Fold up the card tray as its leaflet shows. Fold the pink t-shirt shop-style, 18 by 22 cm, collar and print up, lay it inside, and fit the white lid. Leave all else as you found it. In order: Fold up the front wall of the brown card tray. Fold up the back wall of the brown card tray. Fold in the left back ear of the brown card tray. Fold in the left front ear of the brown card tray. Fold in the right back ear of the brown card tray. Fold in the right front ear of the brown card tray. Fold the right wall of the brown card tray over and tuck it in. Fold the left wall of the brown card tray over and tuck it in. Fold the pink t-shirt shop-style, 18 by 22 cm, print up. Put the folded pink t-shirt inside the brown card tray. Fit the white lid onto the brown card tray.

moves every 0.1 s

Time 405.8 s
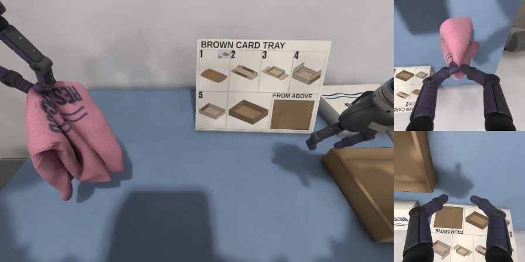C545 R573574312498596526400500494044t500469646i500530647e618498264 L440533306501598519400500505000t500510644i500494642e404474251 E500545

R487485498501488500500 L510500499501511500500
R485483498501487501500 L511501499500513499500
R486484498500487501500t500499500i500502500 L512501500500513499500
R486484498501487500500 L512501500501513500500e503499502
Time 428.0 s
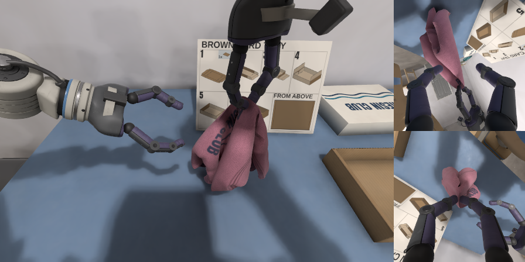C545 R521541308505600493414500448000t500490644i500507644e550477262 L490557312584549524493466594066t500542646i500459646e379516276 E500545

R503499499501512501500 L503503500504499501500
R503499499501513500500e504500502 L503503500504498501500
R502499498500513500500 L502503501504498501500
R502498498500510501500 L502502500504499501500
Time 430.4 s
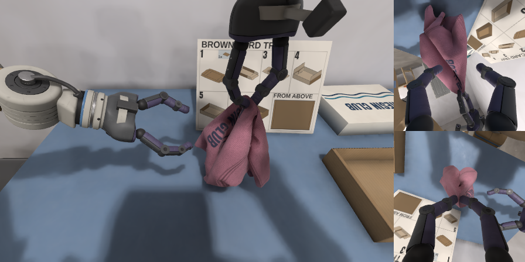C545 R521541308502600493405500469000t500490644i500507644e553477263 L494561314586545523491469595067t500542646i500458646e381519280 E500545

L515506500488503491500
L515506500488503491500
L515506501492502493500
L515505501497500497500t500499500
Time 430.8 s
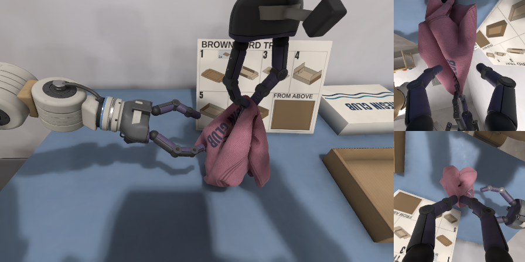C545 R521541308502600493405500469000t500490644i500507644e553477263 L500564314591538514492484598067t500542646i500458646e384526284 E500545

L516505501499500499500
L516505501
L513503501
L510502500
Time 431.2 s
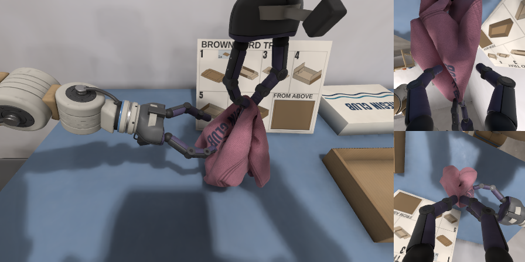C545 R521541308502600493405500469000t500490644i500507644e552477263 L506566315592538514492484598066t500542646i500458646e389528289 E500545

R501499498
hold
hold
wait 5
Lt500497500i500504500
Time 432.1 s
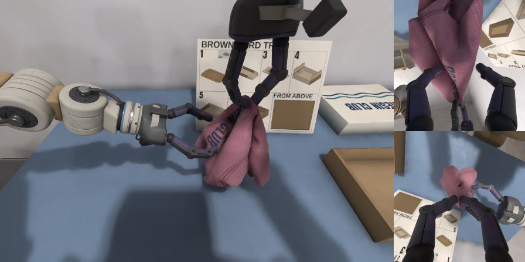C545 R521541308502600493405500469000t500490644i500507644e552477263 L506567315591538514492484598066t500542646i500458646e390528289 E500545

Lt500491499i500513499
Lt500496500i500506500
Lt500501500i500499500
Lt500501501i500497501
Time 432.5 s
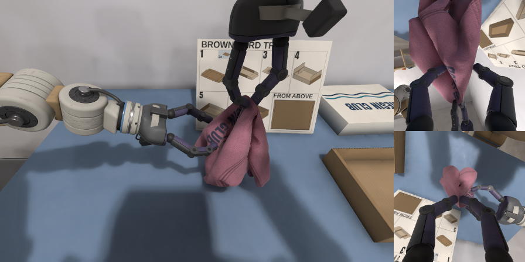C545 R521541308502600493405500469000t500490644i500507644e552477263 L506567315591538514492484598054t500537646i500465646e390528289 E500545

hold
Lt500496500i500506500
Lt500488497i500520496
Lt500479495i500531491
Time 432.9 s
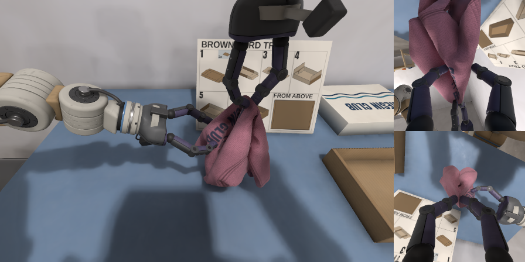C545 R521541308502600493405500469000t500490644i500507644e552477263 L506567315591538514492484598036t500529645i500476645e390528289 E500545

Li500523493
Lt500492498i500511497
Lt500504502i500493503
Lt500513504i500481506
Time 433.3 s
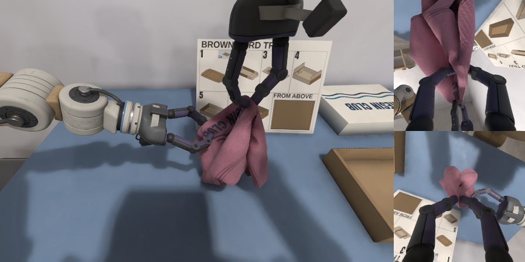C545 R521541308502600493405500469000t500490644i500507644e552477263 L506567315591538514492484598015t500520643i500487642e390528289 E500545

Lt500514504i500479506
Lt500509502
hold
hold
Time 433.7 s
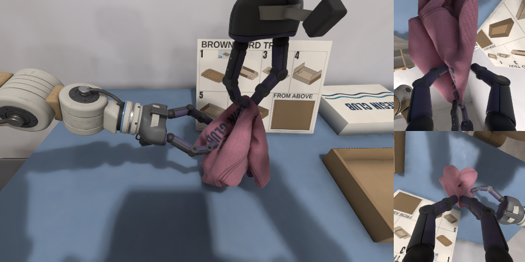C545 R521541308502600493405500469000t500490644i500507644e552477263 L506567315591538514492484598044t500531646i500470647e390528289 E500545

hold
Lt500497499i500505499
L502499499t500491498i500513497
Lt500487497i500519495
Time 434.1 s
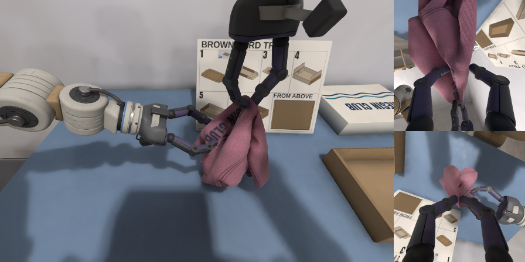C545 R521541308502600493405500469000t500490644i500507644e552477263 L507567315591538514492484598031t500525645i500478645e390528289 E500545

Lt500489498i500516496
Li500508499
Lt500498500i500501501
Lt500499501i500498502
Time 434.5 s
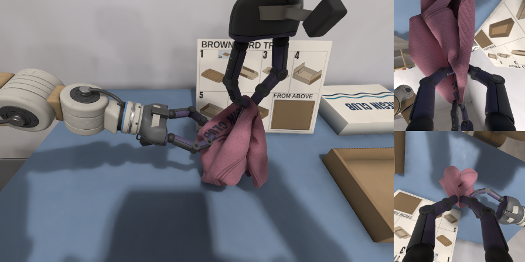C545 R521541308502600493405500469000t500490644i500507644e552477263 L507567315591538514492484598012t500517643i500488643e390528289 E500545

Lt500501502i500496502
Lt500504502i500492503
Lt500506501i500490502
Lt500505501
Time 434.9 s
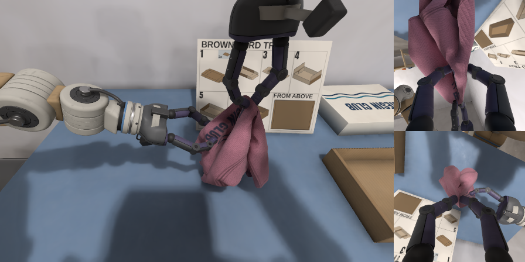C545 R521541308502600493405500469000t500490644i500507644e552477263 L507567315591538514492484598025t500522646i500480646e390528289 E500545

Li500496501
Li500500501
Lt500494499i500509498
Lt500488496i500517494
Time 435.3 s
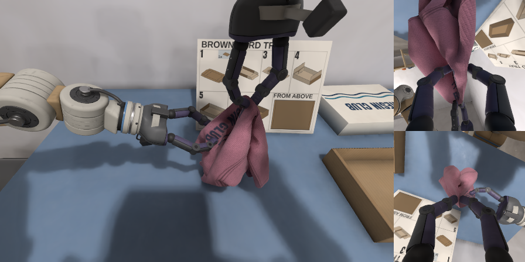C545 R521541308502600493405500469000t500490644i500507644e552477263 L507567315591538514492484598021t500520645i500482646e390528289 E500545

Lt500486495i500520492
Lt500491497i500513495
Lt500496500i500505500
Lt500496500i500504500
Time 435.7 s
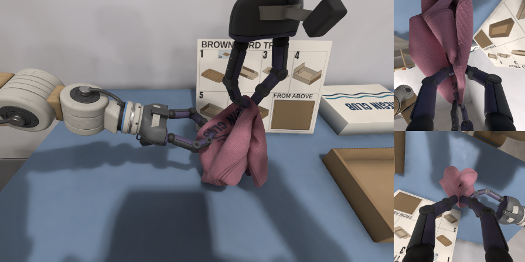C545 R521541308502600493405500469000t500490644i500507644e552477263 L507567315591538514492484598002t500512643i500493643e390528289 E500545

L501499499501500500500t500493498i500508497
L502499499t500491497i500511496
Lt500490496i500513494
Li500513495
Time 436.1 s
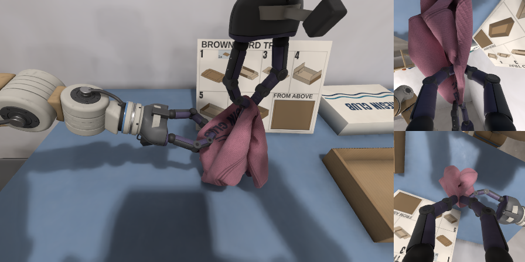C545 R521541308502600493405500469000t500490644i500507644e552477263 L507567315592538514492483598001t500511644i500493643e390528290 E500545

Lt500488495i500516493
L502499499t500481490i500526485
Lt500476487i500531480
L502499499t500473484i500534476
Lt500473483i500535475
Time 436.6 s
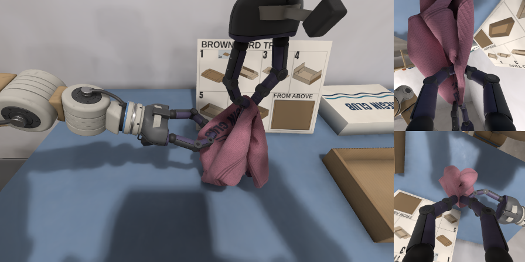C545 R521541308502600493405500469000t500490644i500507644e552477263 L507567315592538514492483598000t500510644i500493643e390528290 E500545

Lt500473483
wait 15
R500499498501501500500 L499498499500501501500
R498499497501501501500 L497498500501503503500
R496500495501500502500 L495497502502505505500
R494500494501499502500 L494496502503507507500
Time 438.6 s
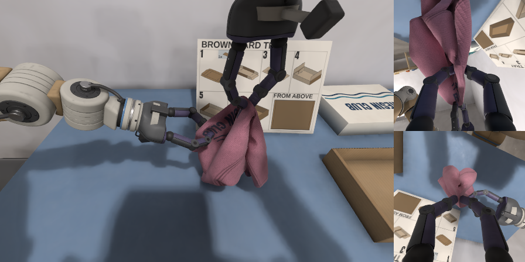C545 R520541307501600494405499470000t500490644i500507644e554477264 L506567316591541511496482598000t500510644i500493643e390526289 E500545

R494500495501500502500 L493495502503508507500
R494500495501500502500 L493495502503508507500e505484499
R494500495501500502500e506499500 L493495502503507507500
R493499494501500503500e507498499 L493494502503507507500
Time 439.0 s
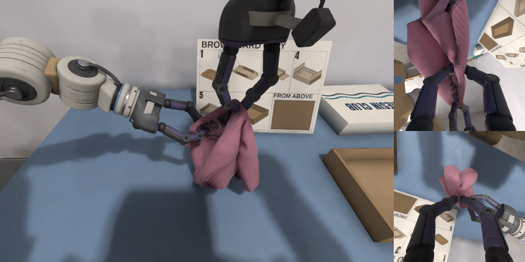C545 R517541306499600496405497469000t500490644i500507644e556477264 L502565317587550503510477597000t500510644i500493643e392520288 E500545

R494499494501500503500e506499501 L494495502503507507500
R493500494501499502500e505500502 L494494502503508508500
R493500495501499502500e504501503 L494494501503508508500
R494499495501500503500 L493495501503507507500
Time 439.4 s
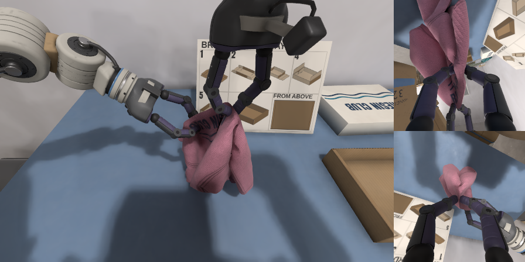C545 R513542304496600497405495468000t500490644i500507644e559476264 L499564318581559496523475594000t500510644i500493643e395514288 E500545

R494500494501500503500 L494495501503507507500
R493500494502500502500 L494494502503508507500
R493499495502500502500 L494494501503508507500
R494499495501500502500 L494494501503508507500
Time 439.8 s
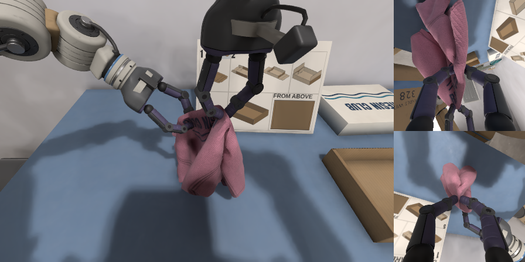C545 R510542302493600499405493468000t500490644i500507644e560477265 L495562319574567490536474590000t500510644i500493643e398508288 E500545

R494500495501500503500 L494494501503507508500
R493500494 L494493501503507508500
R494500494501499502500 L494494500503508507500
R493500494501499502500 L494494500503508507500
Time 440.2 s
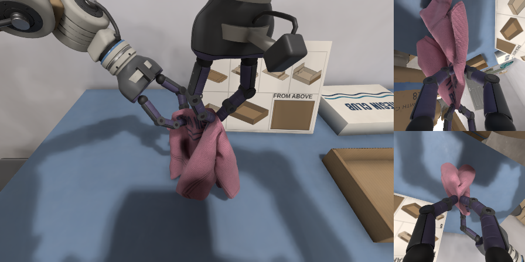C545 R506542300490599501406490468000t500490644i500507644e562477266 L492560319565574485549474584000t500510644i500493643e404502287 E500545

R493499495501500503500 L495494501503507508500
R494499495501500503500 L495493500503507508500
R494500495501500502500 L495493500503508507500
R493500495501500502500 L494494500503508507500
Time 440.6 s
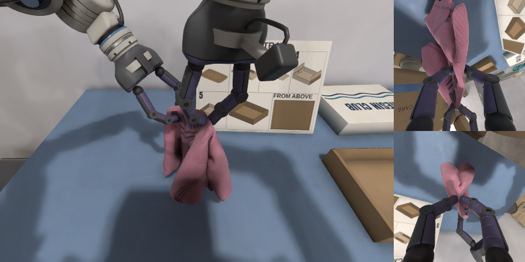C545 R503543299486599502406488467000t500490644i500507644e562478268 L489558320555582482560477576000t500510644i500493643e411496285 E500545

R493499494501500502500 L494494500503507507500
R494499495502500502500 L495493499503507507500
R493500494502499502500 L495493499503508508500
R493500494501499502500 L495493499503508508500
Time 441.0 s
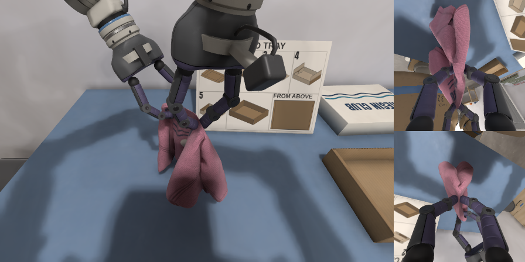C545 R500543297484599504407486466000t500490644i500507644e563478268 L486556320544588480571481568000t500510644i500493643e419491283 E500545

R493500495501500503500 L495493499503508507500
R493500495501500503500 L495493498503507507500
R493500495501500502500 L495493498503507507500
R493499495501500502500 L495493498503508507500
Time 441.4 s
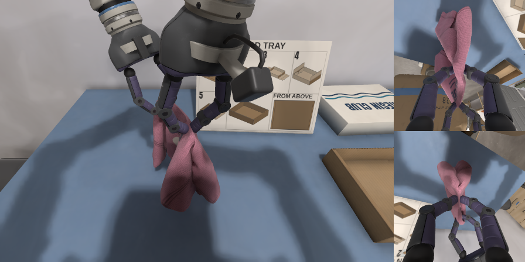C545 R496543295481598506407484466000t500490644i500507644e563479269 L483553320532592479579485559000t500510644i500493643e426486279 E500545

R493499495501500502500 L495493498503508507500
R493500494501499502500 L496493498503508508500
R493500494501499502500 L496493498503507508500
R493500495501500503500 L496493497503507507500
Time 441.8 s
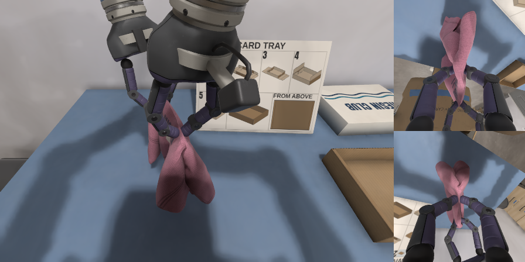C545 R493544294478597507408482465000t500490644i500507644e562479270 L481551320520596481587492549000t500510644i500493643e435483276 E500545

R493500495501500503500 L495493497503508507500
R493499495501500502500 L495493497503508507500
R495499495501500501500 L497494497503506506500
R496499497501500501500 L497495498502504504500
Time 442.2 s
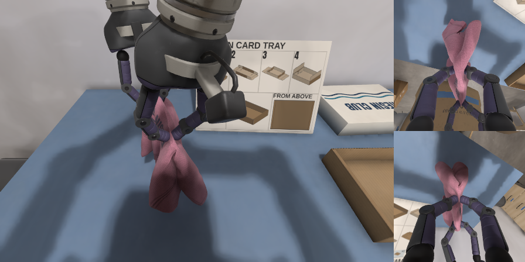C545 R490544292475597508409480465000t500491644i500507644e562480270 L479549319509598483592498539000t500510644i500493643e441480271 E500545

R498499498
L500499499500501501500
hold
hold
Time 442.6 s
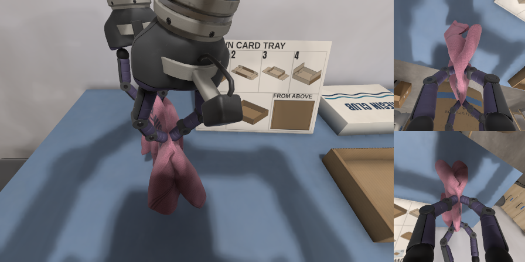C545 R489544292475596509409479464000t500491644i500507644e562480271 L478548319506598484593500537000t500510644i500493643e443480271 E500545

L500498498
hold
R500499499
R499499499 L499499498
